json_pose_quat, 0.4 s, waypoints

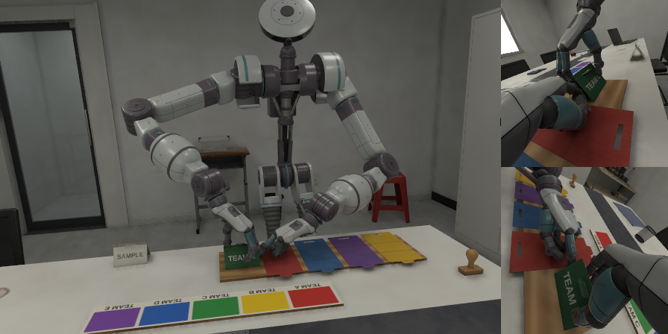R 531 -327 57, -6 -7 -100, 69 72 -9, 60, tips 22 18 153, 30 97 154, 6 98 154. L 498 -198 -3, -13 -41 -90, -58 77 -26, 0, tips 44 -96 117, 39 -134 150, 7 -50 81. Base. Camera 1549 -426 564, -97 15 -21, 16 99 -6
{"right": {"position": [0.531, -0.327, 0.057], "rotation": [0.017, -0.374, -0.926, 0.043], "gripper": 0.060, "thumb": [0.022, 0.018, 0.153], "index": [0.030, 0.097, 0.154], "middle": [0.006, 0.098, 0.154]}, "left": {"position": [0.498, -0.198, -0.003], "rotation": [0.127, 0.287, -0.932, 0.179], "gripper": 0.000, "thumb": [0.044, -0.096, 0.117], "index": [0.039, -0.134, 0.150], "middle": [0.007, -0.050, 0.081]}, "base": [0.000, 0.000, 0.000]}

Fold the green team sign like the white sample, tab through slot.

{"right": {"position": [0.530, -0.328, 0.058], "rotation": [0.020, -0.402, -0.914, 0.044], "gripper": 0.058, "thumb": [0.021, 0.019, 0.154], "index": [0.030, 0.097, 0.155], "middle": [0.006, 0.097, 0.154]}, "left": {"position": [0.497, -0.197, -0.006], "rotation": [0.129, 0.289, -0.933, 0.170], "index": [0.039, -0.127, 0.152], "middle": [0.007, -0.050, 0.080]}}
